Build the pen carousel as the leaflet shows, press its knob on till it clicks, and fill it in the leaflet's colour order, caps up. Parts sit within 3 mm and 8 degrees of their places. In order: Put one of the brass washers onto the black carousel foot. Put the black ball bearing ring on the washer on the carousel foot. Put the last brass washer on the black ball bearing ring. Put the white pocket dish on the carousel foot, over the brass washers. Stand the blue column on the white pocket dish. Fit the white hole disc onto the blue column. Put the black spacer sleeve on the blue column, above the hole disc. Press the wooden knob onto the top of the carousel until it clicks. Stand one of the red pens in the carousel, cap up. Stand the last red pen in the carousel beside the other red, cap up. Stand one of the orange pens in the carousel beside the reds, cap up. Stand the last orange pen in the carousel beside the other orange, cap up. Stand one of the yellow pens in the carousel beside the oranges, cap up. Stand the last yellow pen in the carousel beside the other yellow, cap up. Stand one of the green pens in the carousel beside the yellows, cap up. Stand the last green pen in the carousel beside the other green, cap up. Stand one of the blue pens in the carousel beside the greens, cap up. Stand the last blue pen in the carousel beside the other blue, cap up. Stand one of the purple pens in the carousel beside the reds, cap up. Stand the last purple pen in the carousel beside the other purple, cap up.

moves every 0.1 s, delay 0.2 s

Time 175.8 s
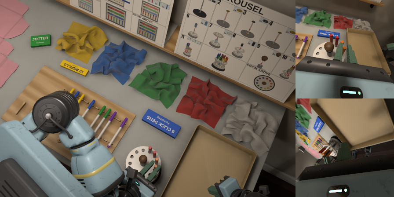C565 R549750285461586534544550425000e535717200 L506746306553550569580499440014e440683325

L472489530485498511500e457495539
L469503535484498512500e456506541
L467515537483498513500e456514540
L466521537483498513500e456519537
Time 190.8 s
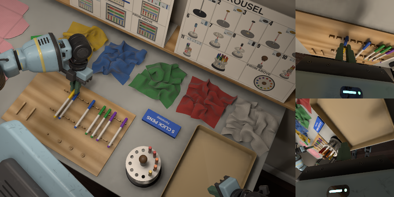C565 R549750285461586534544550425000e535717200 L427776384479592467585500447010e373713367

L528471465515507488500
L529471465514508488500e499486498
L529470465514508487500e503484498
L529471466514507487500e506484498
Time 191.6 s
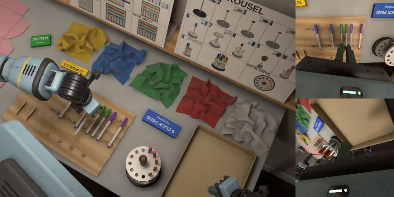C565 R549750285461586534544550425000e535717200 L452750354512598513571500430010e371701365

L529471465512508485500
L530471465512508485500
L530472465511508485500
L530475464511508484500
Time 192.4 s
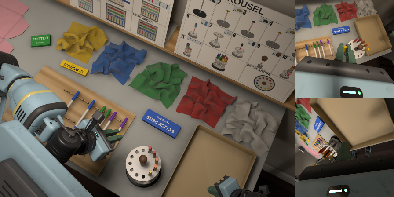C565 R549750285461586534544550425000e535717200 L479727322558572537554500416010e393687359

L533505459507506487500e548497477
L526505467504504491500
L517504477502503494500
L509502489
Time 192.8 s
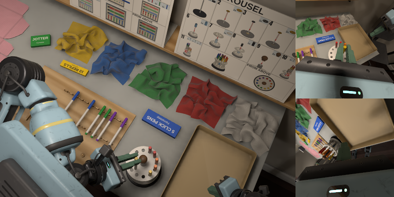C565 R549750285461586534544550425000e535717200 L493727305575554538545501411010e413685351

L503501497
hold
hold
hold
hold
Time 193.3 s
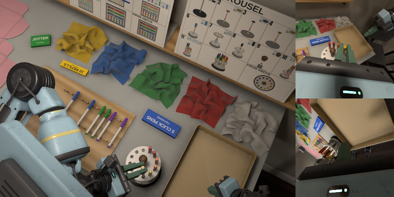C565 R549750285461586534544550425000e535716200 L497728300578551538544500410010e421686347

hold
L500502500
L500505500
L500508500
L499512500
L499521500e507510499
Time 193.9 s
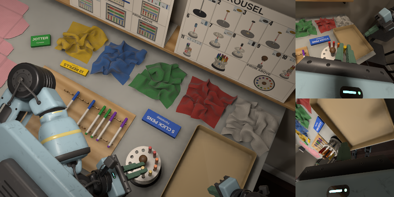C565 R549750285461586534544550425000e535717200 L497730300578551538544500410010e421686347

L500530500e510515499
L501533500e510518501
L500530500e509518501
L500522500e506513501
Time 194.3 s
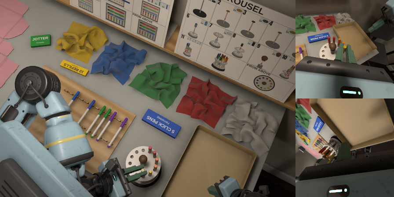C565 R549750285461586534544550425000e535717200 L497740300577551538544500410010e424691347

L500513500e504509500
L500506500e501503501
hold
hold
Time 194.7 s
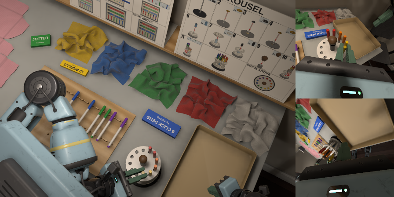C565 R549750285461586534544550425000e535717200 L497748300578551538544500410010e427697347

hold
L500502500
L500504500500500499510
L500503500500500499504
hold
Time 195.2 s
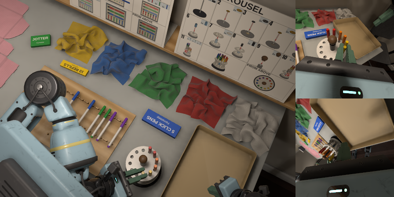C565 R549750285461586534544550425000e535717200 L497749300578550538544500410011e427697347

hold
hold
hold
L498493499
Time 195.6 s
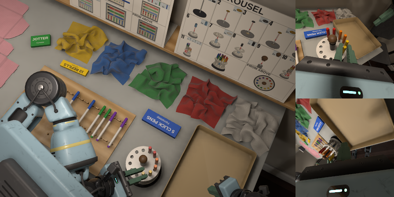C565 R549750285461586534544550425000e535717200 L497749300578550538544500410014e427698347

L496486501499499501500
L491485511497497506500
L486488523494495512500e472486514
L482494536491493517500e462488519
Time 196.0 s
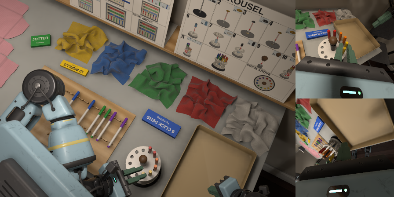C565 R549750285461586534544550425000e535717200 L496746301577552538545499411014e426696347

L479499543489491520500e459494520
L478502545487490522500e462500518
L478504544486490521500e466504515
L479507543485490520500e472507512
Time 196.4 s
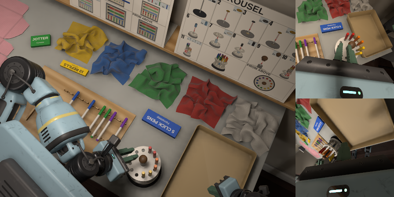C565 R549750285461586534544550425000e535717200 L487744317556575536555500416014e411692355

L479512541485490520500e478510510
L480517540484490520500e483513509
L481522538483490519500
L482526536483491518500
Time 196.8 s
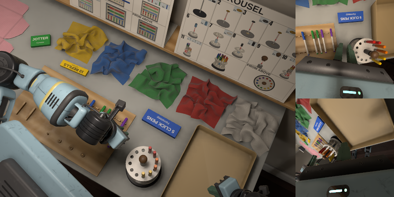C565 R549750285461586534544550425000e535717199 L478747335526594522567499425014e398695361

L482530535483491518500
L482532534482490517500
L483532534481490516500
L483532533481491515500
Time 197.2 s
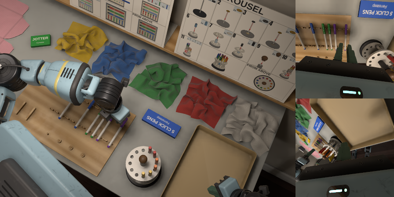C565 R549750285461586534544550425000e535717199 L470759351498600497577499436014e395703363

L484532532481491515500e516523498
L487531526482492513500e518521495
L492527518486493509500
L496516509493496505500
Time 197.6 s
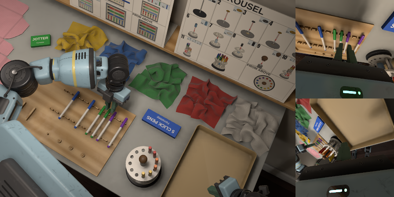C565 R549750285461586534544550425000e535717199 L463773365479592466585500447014e399713364

hold
hold
L500500500
hold
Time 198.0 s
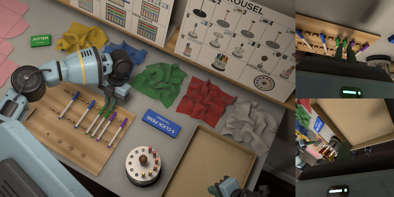C565 R549750285461586534544550425000e535716200 L461779368476587456587500451014e405719362

hold
hold
L500507500
L500513499
L500513499
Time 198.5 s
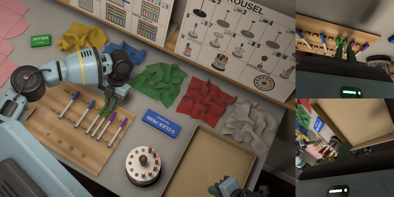C565 R549750285461586534544550425000e535716200 L461779368476587457587500451014e405719362

L500509500
L500507500
L500507500
hold
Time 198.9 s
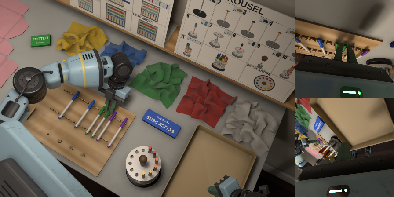C565 R549750285461586534544550425000e535716200 L461784368476587457587500451014e405722362

hold
L500500499499500500486
hold
hold
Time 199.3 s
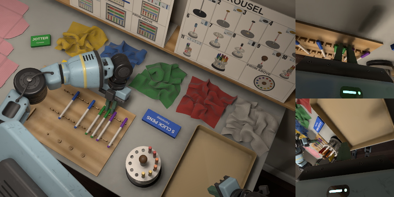C565 R549750285461586534544550425000e535716200 L461785368476587457587500451014e405722362

hold
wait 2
L500493500
L501486499502502499500
L504479492506507496500
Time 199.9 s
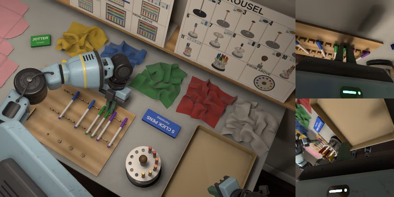C565 R549750285461586534544550425000e535716200 L461785368475586456587500451010e405723362

L507475484510511493500e488477504
L510473478513515490500
L511473475515518488500
L512473474514519486500
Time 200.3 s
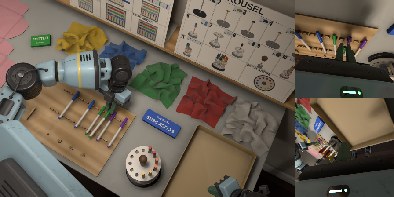C565 R549750285461586534544550425000e535716200 L463776363478592469581500441010e402716363

L512474473513519485500
L512474473512519484500
L513473473511519483500
L513473473509519483500e489486500
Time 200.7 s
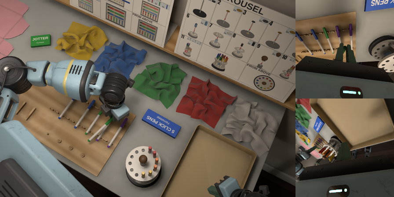C565 R549750285461586534544550425000e535717200 L468764351493600495561500420010e397708364

L513473473508519482500e489488500
L513474473507519481500e489491500
L512474473506519481500
L512473473504519481500
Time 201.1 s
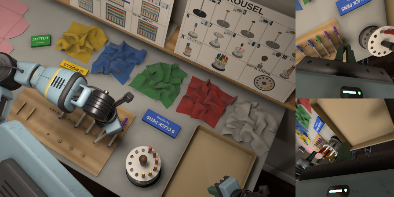C565 R549750285461586534544550425000e535717200 L474752340520598508535500406010e393702364

L513473472502519480500
L513473472501519480500
L513473471500519480500
L512473472498519480500e488505502
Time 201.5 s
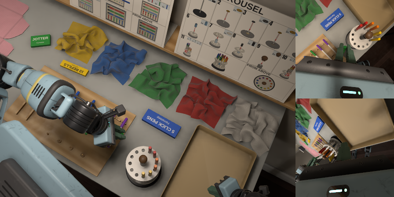C565 R549750285461586534544550425000e535717200 L480741328550587504507500400010e387701364

L513475471497519480500e489507503
L515481466495519480500e496512503
L516489462494519481500e504515502
L514496464495515485500e509515502
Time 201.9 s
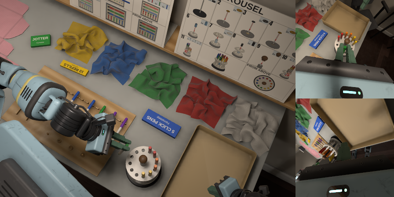C565 R549750285461586534544550425000e535716200 L485729315572568485479500402010e383703365

L511501471496511489500e511513501
L507503483497506494500e507508501
hold
hold
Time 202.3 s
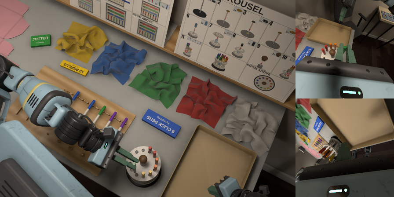C565 R549750285461586534544550425000e535716200 L491728301579551466460500408010e387709366

hold
hold
L500500500
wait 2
L500501500
L501504500
L501508499
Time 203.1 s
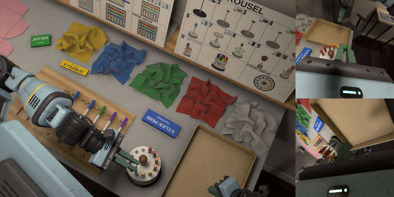C565 R549750285461586534544550425000e535716200 L491728301579550465459500409010e387709366

L500512499
L500521500
L500529501499500500500
L500532500
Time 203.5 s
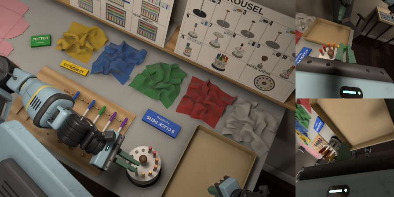C565 R549750285461586534544550425000e535716200 L492732301579551465459500409010e388711366

L500530500
L500522500
L500513500e500505500
L500506500
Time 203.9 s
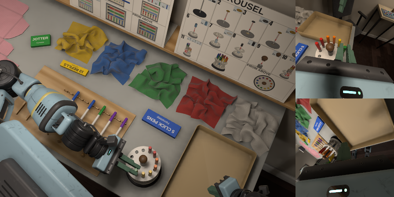C565 R549750285461586534544550425000e535716200 L492745301579550465459499409010e387719366

hold
hold
L500502500
L500504500500500500510
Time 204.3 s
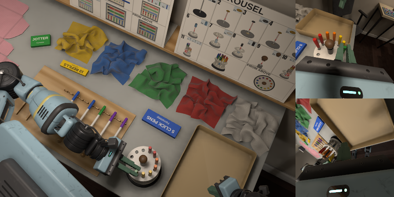C565 R549750285461586534544550425000e535716200 L492748301579550465459499409010e387721366

L500503500500500500504
hold
hold
hold
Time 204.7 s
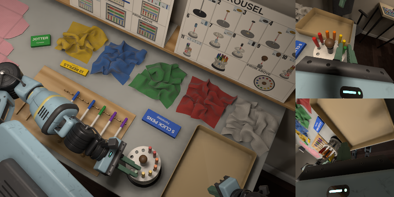C565 R549750285461586534544550425000e535716200 L492749301579550465459500409014e387721366

hold
L498492501
L496486503501499501500
L493489511502495505500
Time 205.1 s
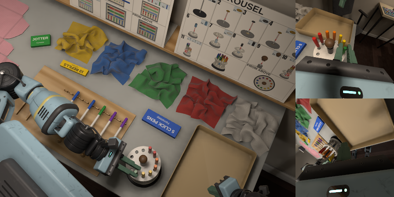C565 R549750285461586534544550425000e535716200 L492749301579551465459499409014e387721366

L489497520504490510500
L486506528505485515500
L485512532505482518500e501483498
L485515533504481520500e504483498
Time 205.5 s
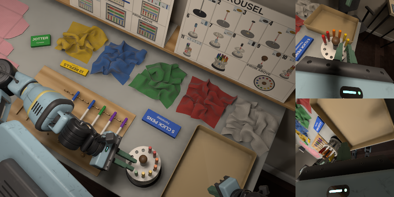C565 R549750285461586534544550425000e535716200 L488746307576560475469500405014e385717367

L485515534503481521500e506486499
L484515534502480521500e507490499
Re500500500 L484515534501480521500e507491498
L484515534499481521500e508494498
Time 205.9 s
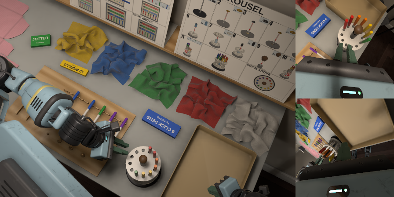C565 R549750285461586534544550425000e535716199 L481752321559581498497499400014e385710366

L484516533497481520500e507495498
L484515532496481520500e506496499
L484514532495481520500
L483515533493481519500
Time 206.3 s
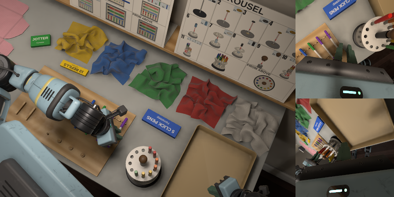C565 R549750285461586534544550425000e535717200 L474758336531595508527499404014e388707366

L484515532492481518500
L484514532490481518500
L484514532489481517500
L484514532488481516500
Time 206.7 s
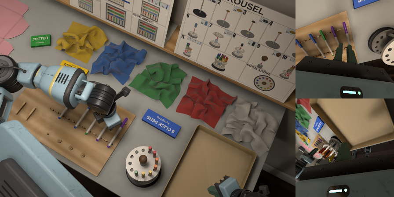C565 R549750285461586534544550425000e535716199 L466765350501600500553499415014e390709365

L484515531487481515500
L485517529486481514500
L487519526486482513500e514513498
L490519520487485510500e513512497
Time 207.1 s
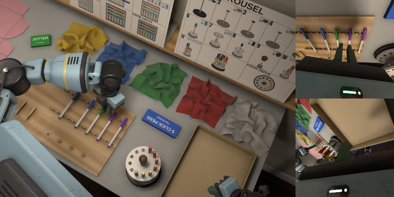C565 R549750285461586534544550425000e535716199 L459771363481596478575499434014e393713365

L494517513490488507500
L497510506495494504500
hold
hold
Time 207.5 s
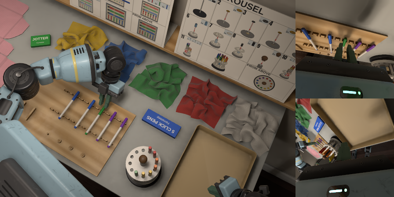C565 R549750285461586534544550425000e535716199 L455779371476587456587500451014e399719364

hold
hold
L500507500
L500513500
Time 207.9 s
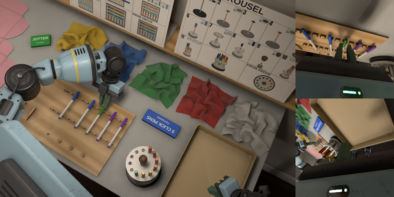C565 R549750285461586534544550425000e535716199 L455779371475587456587500451014e400720364

L500513500
L501509500
L500507500
L500507500
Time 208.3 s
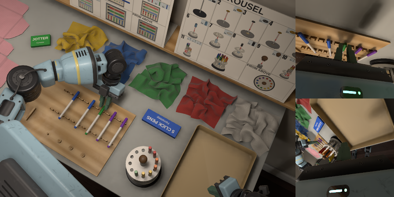C565 R549750285461586534544550425000e535716199 L455783371475587456587500451014e400722364

hold
hold
L500500500500500500486
hold
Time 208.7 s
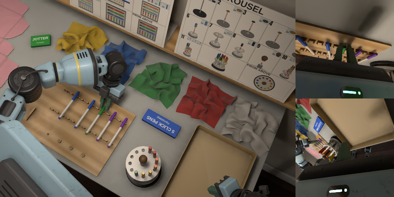C565 R549750285461586534544550425000e535716199 L455786371475587457587500451014e400723364

hold
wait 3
L500493499
L501486498501502499500
L504480493505506496500
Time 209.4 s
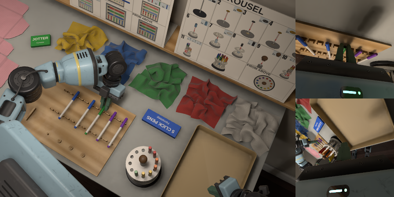C565 R549750285461586534544550425000e535716199 L455786371475587457587500451010e400723364

L506477487509511494500
L509475481512516491500
L511476478513518489500e490480502
L511476477512519488500e489479501
